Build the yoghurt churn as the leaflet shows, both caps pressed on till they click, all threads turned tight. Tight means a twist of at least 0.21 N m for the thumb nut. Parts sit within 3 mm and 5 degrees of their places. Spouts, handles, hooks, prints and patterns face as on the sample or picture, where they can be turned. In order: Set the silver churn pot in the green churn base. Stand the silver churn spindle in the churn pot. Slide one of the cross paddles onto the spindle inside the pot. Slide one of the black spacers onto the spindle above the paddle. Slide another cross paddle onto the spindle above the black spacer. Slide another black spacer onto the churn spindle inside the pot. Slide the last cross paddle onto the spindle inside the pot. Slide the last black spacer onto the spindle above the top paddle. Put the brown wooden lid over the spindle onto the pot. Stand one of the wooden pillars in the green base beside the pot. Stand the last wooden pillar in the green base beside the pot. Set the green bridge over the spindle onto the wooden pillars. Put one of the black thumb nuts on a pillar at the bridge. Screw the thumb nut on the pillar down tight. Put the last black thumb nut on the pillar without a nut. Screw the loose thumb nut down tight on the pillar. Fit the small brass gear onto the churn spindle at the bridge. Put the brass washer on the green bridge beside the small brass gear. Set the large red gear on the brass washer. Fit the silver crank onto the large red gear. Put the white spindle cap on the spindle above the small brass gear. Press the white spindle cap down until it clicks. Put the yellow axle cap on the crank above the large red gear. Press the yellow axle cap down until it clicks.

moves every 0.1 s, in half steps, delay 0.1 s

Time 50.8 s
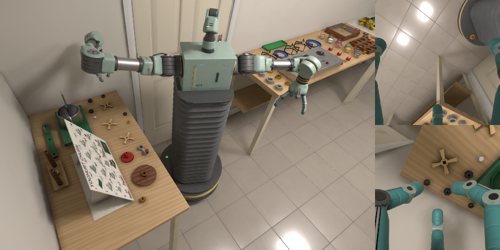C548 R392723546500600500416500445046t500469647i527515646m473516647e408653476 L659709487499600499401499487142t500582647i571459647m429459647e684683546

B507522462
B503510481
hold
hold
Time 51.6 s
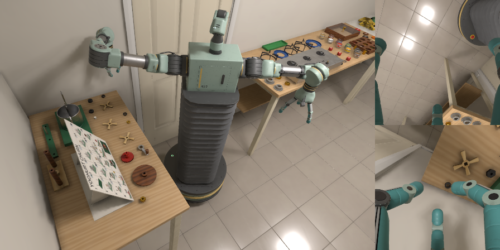C548 R400724558500600500412500453046t500469647i527515646m473516647e412654490 L661709475500600500400500496142t500582647i571459647m429459647e695682527

hold
hold
hold
R498510486
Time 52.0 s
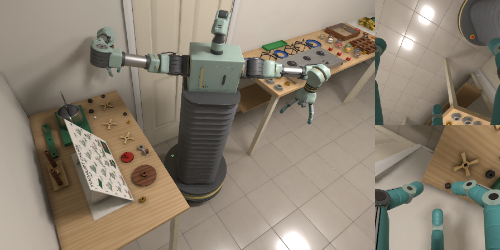C548 R401723557500600500412500453046t500469647i527515646m473516647e412654490 L661709475500600500400500496142t500582647i571459647m429459647e695682527

R499522465498502501500
R500540436498506501500
R497556416500508500500
R497566402500508500500
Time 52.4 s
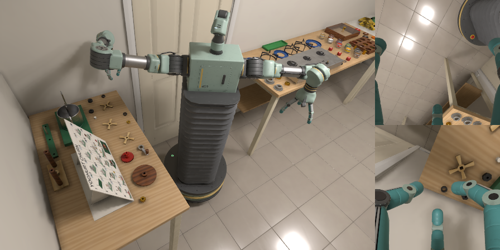C548 R400728551500600500411500455046t500469647i527515646m473516647e414654486 L661709475500600500400500496142t500582647i571459647m429459647e695682527

R496570398500508500500
R496570398500508500500
R496570400500508500500
R496570398500508500500
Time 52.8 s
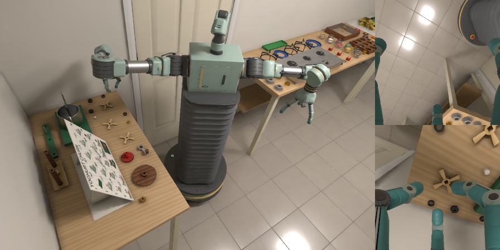C548 R399739534500600500409500459046t500469647i527515646m473516647e419658473 L661709475500600500400500496142t500582647i571459647m429459647e695682527

R496570398498508501500
R496570398498508501500e545534434
R496568398498508501500
R495564404500508500500
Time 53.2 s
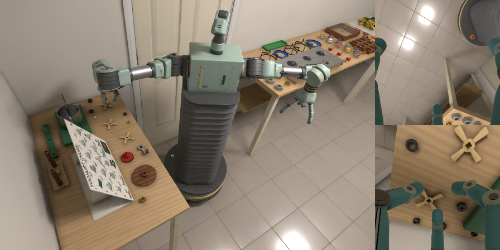C548 R398751517500600500407500463046t500469647i527515646m473516647e426664461 L661709475500600500400500496142t500582647i571459647m429459647e695682527

R497560410500508500500
R497550426
R497540443
R498522468
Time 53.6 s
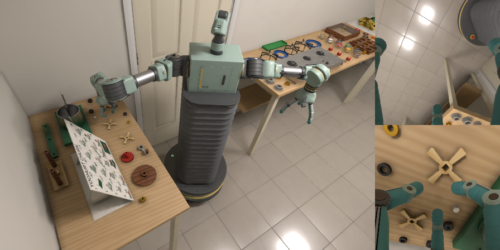C548 R398761503500600500406500467046t500469647i527515646m473516647e433671452 L661709475500600500400500496142t500582647i571459647m429459647e695682527

R500510484
hold
hold
hold
R499538502498502501500
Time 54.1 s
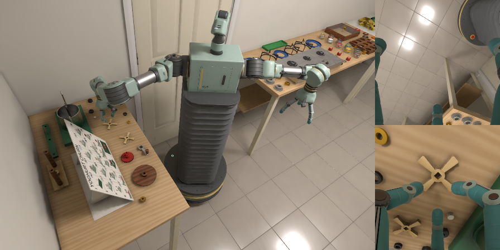C548 R398763499500600500406500467046t500469647i527515646m473516647e436673450 L661709475500600500400500496142t500582647i571459647m429459647e695683527

R497574503
R497576503
R497546503
hold
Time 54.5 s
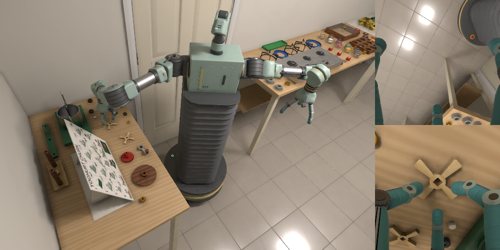C548 R397772500500600500405500468046t500469647i527515646m473516647e434680451 L661709475500600500400500496142t500582647i571459647m429459647e695683527

hold
hold
R501498502
R501502502
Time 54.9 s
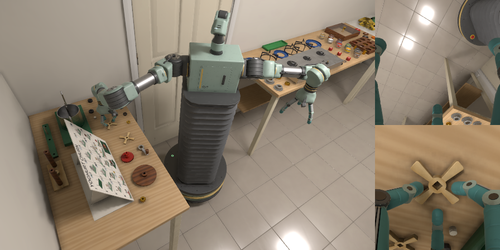C548 R397774500500600499405499468046t500469647i527515646m473516647e434681451 L661709475500600500400500496142t500582647i571459647m429459647e695682527

R501508502
R501512502e500504500
R501514502
R501514502
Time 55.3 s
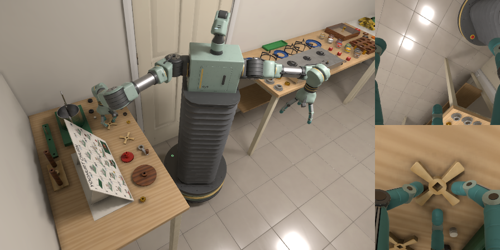C548 R397775500500600499405499468046t500469647i527515646m473516647e434682451 L661709475500600500400500496142t500582647i571459647m429459647e695682527

R501514502
R501514502
R500498500
hold
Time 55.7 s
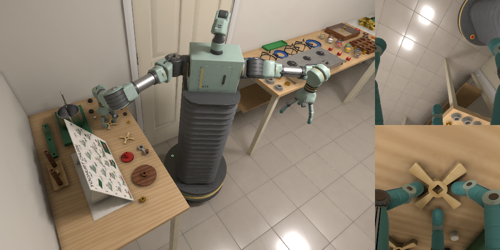C548 R397777500499600500405499468045t500469646i527515646m474516646e434683452 L661709475500600500400500496142t500582647i571459647m429459647e695682527

R500496500499500498500
hold
R501498502
hold
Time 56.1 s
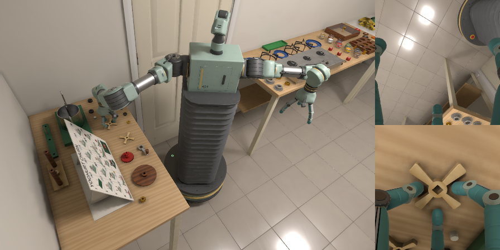C548 R397776499500600500405500468046t500469646i527515646m473516647e434683451 L661709475500600500400500496142t500582647i571459647m429459647e695682527

Rt500505500i496498500m504497500
hold
Rm504497500
Rt500505500i496498500m505497500
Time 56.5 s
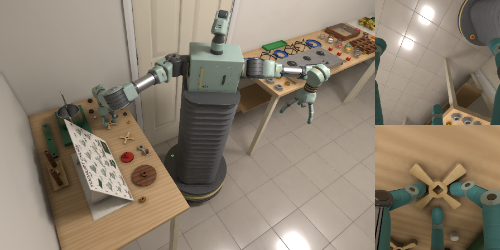C548 R398776500500600500405500468039t500473646i524514646m476514647e434683451 L661709475500600500400500496142t500582647i571459647m429459647e695682527

Rt500505500i496498500m505498500
Rm505498500
Rt500505500i496498500m505497500
Rt500499500i501500500m505497500
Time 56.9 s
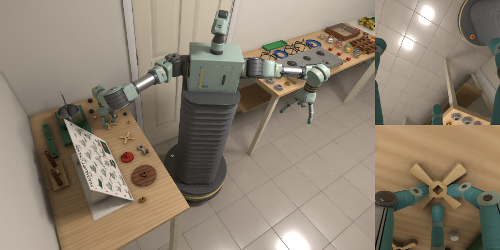C548 R397776500500600500405500468030t500478647i520512646m481511647e434683451 L661709475500600500400500496142t500582647i571459647m429459647e695682527

Rt500499500i501500500
Rm505497500
Rm505497500
Rm505497500
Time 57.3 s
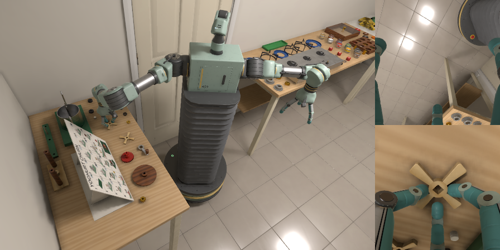C548 R397776500500600500405500468027t500477647i521513647m486508647e434683451 L661709475500600500400500496142t500582647i571459647m429459647e695682527

Rm505497500
Rm505497500
Rm505497500
Rm505497500
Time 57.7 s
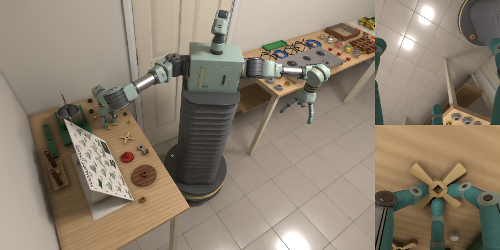C548 R397776500500600500405500468022t500477647i521513647m491505647e434683451 L661709475500600500400500496142t500582647i571459647m429459647e695682527

Rt500502500i498499500m502499499
Rt500507498i492495497m507496495
Rt500512495i485491493m513493490
Rt500514494i483490491m515491489
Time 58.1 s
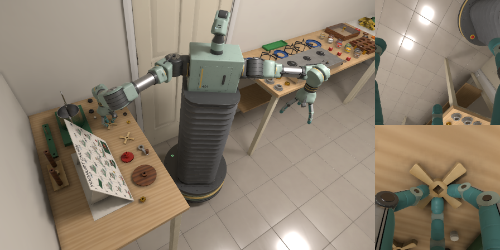C548 R397776499500600500405500468017t500479646i520512646m495503646e434683451 L661709475500600500400500496142t500582647i571459647m429459647e695682527

Rt500512494i484490492m513492491
hold
Rm513493492
hold
hold
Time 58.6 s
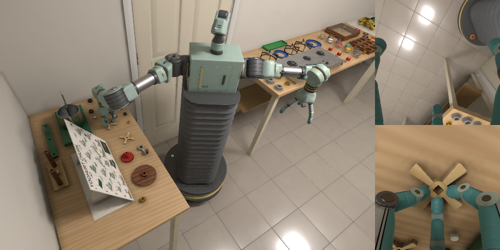C548 R397777500500600500405500468015t500480646i519512646m496502645e434683451 L661709475500600500400500496142t500582647i571459647m429459647e695682527

hold
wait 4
R498478501
R494454502500496500500
R481424499500490500500
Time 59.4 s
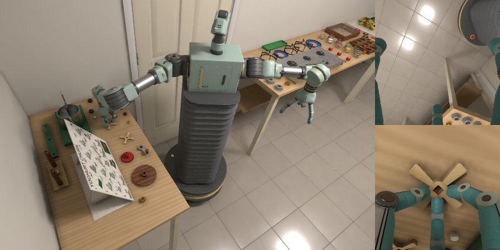C548 R397776500500600500405500468015t500480646i519512646m496502645e434683451 L661709475500600500400500496142t500582647i571459647m429459647e695682527

R468406496500484500500
R449392495500480500500
R432388493500478500500
R421384492500478500500e484432525
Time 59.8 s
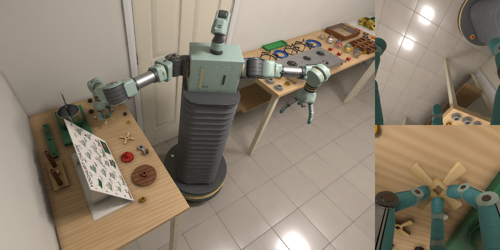C548 R393763499500600500408500461015t500480646i519512646m496502645e434674451 L661709475500600500400500496142t500582647i571459647m429459647e695682527

R417386491500476500500e483432529
R417386491500476500500
R417388491500476500500
R415390491500478500500m512494492
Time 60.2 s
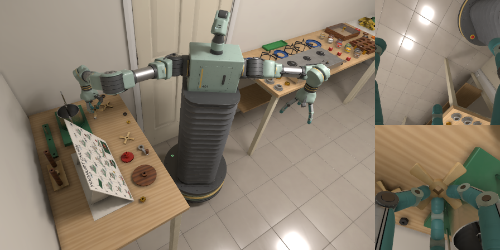C548 R380744497500600500414500449015t500480646i519511646m496502645e431662456 L661709475500600500400500496142t500582647i571459647m429459647e695682527

R413396492500478500500
R409412491500478500500
R404430490500478500500
R397456488498480501500
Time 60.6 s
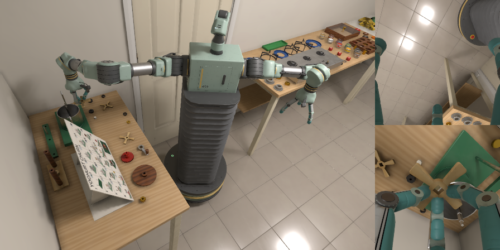C548 R366727495501600500421501439015t500481646i519512646m496502645e426655464 L661709475500600500400500496142t500582647i571459647m429459647e695682527

R397474488499482502500
R406488489499486502500
R423492491499490502500
R453494494
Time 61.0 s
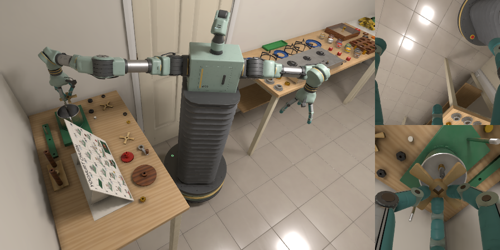C548 R349722493501600500428501431015t500481646i519512646m496502645e417658477 L661709475500600500400500496142t500582647i571459647m429459647e695682527

hold
hold
hold
hold
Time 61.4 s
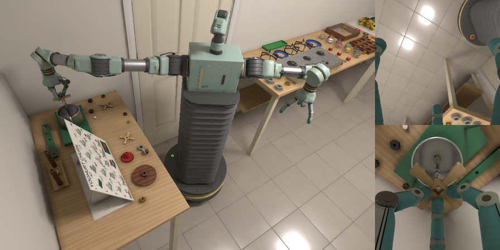C548 R343722492500600500429500429015t500481646i519512646m496502645e413662484 L661709475500600500400500496142t500582647i571459647m429459647e695682527

R501498502500498500500
hold
hold
Ri484489491m512495492
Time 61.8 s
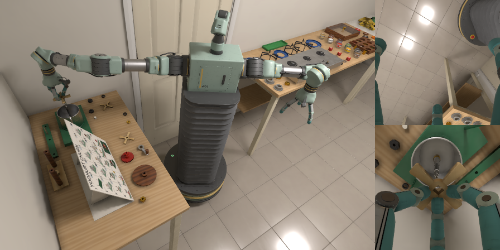C548 R343722492500600500430500429015t500481646i519512646m496502645e413662484 L661709475500600500400500496142t500582647i571459647m429459647e695682527

R503504503
R505516503500502500500
R505526505500504500500
R505528505
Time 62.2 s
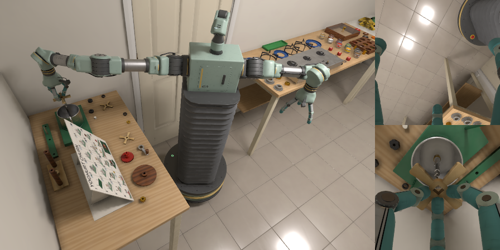C548 R343723492500600500430500429015t500481646i519511646m496502645e413662484 L661709475500600500400500496142t500582647i571459647m429459647e695682527

R505522505
R503516503500502500500
R503516503
R502522501e499508498
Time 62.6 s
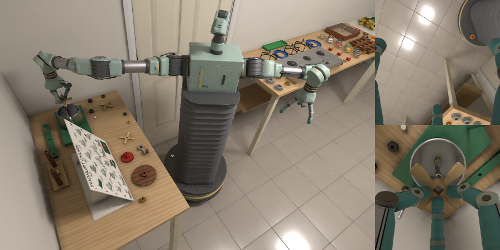C548 R344727493501600500429500430015t500481646i519511646m496502645e413664482 L661709475500600500400500496142t500582647i571459647m429459647e695682527

R503534503e499510498
R502548501
R501560502m511495493
R501568502
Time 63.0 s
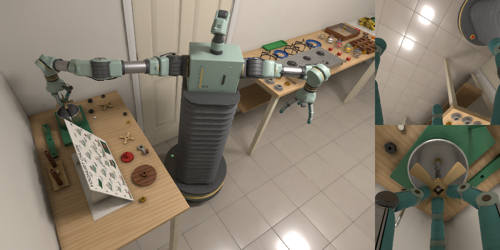C548 R344732493500600500428500430015t500481646i519511646m496502645e413666482 L661709475500600500400500496142t500582647i571459647m429459647e695682527

R501566504
R501556504
R502538501
R502520501
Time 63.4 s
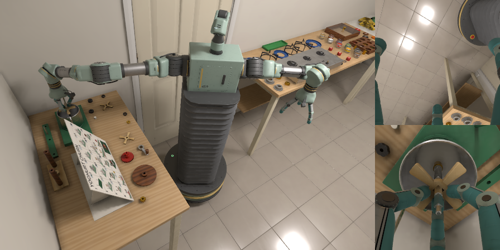C548 R344744493501600500428500430015t500481646i519511646m496502645e412672482 L661709475500600500400500496142t500582647i571459647m429459647e695682527

hold
hold
hold
hold
hold
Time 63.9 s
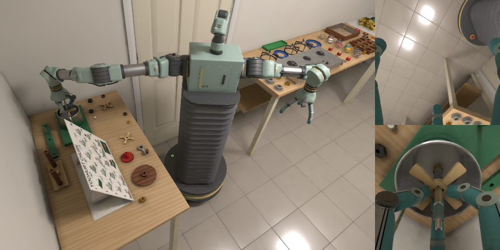C548 R344747493500600500428500430015t500481646i519511646m496502645e412673482 L661709475500600500400500496142t500582647i571459647m429459647e695682527

hold
R501498502
R501502502
R502506501
R502510501m511496494
R502512501
R501512502
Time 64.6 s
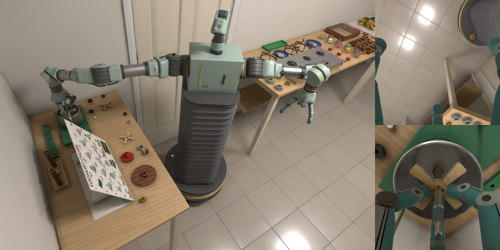C548 R344748492501600500428500430015t500481646i519511646m496503645e412674482 L661709475500600500400500496142t500582647i571459647m429459647e695682527

R501512504
R501512504
R503512503
R502512501
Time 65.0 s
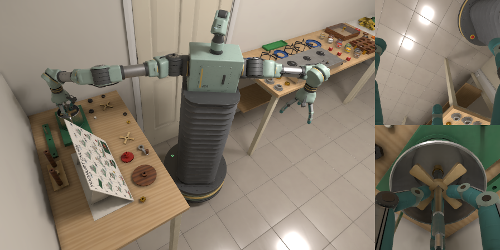C548 R344751493500600500428500430015t500481646i519512646m496503645e411676483 L661709475500600500400500496142t500582647i571459647m429459647e695682527

R502512501
R501510502
R501506502
hold
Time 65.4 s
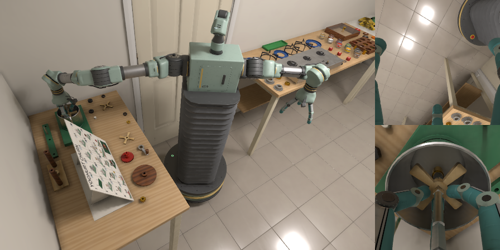C548 R344753492501600500428500430015t500481646i519512646m496503645e411677483 L661709475500600500400500496142t500582647i571459647m429459647e695682527

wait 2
Rt500508497i488492494m508497496
Rt500502499i496498499m502499499
Rt500499500i501500500m499500500
R502494501t500498500i502501500m498501500
